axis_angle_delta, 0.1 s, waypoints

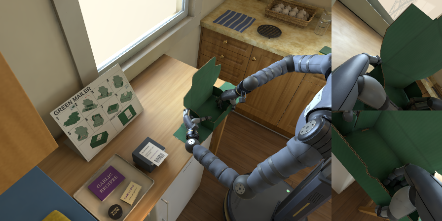R 469 -61 911, -11 -3 -99, 97 23 -12, 52, tips 15 13 125, 21 77 125, 4 83 124, -12 77 122, -27 78 110. L 569 86 953, -8 -99 -7, -100 8 1, 96, tips 24 29 115, 21 -108 123, 4 -98 125, -10 -40 66, -23 -39 59. Base. Camera 210 882 1957, 38 -53 -76, -81 -58 0

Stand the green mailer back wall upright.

right position: -0.3 0.0 -0.7; rotation: -0.19 0.98 0.05 1.1; gripper: 5.1; thumb: 0.0 0.0 0.0; index: 0.0 0.1 0.0; middle: 0.0 -0.1 0.1; ring: 0.0 0.0 0.0; little: -0.1 0.1 0.0
left position: 0.1 -0.1 -0.4; rotation: -0.03 -0.99 0.11 0.6; thumb: -1.8 -0.2 -0.1; index: -0.1 0.8 0.3; middle: 0.2 0.1 0.1; ring: 0.0 0.0 0.1; little: 0.0 0.0 0.1
base: 0.0 0.0 0.0
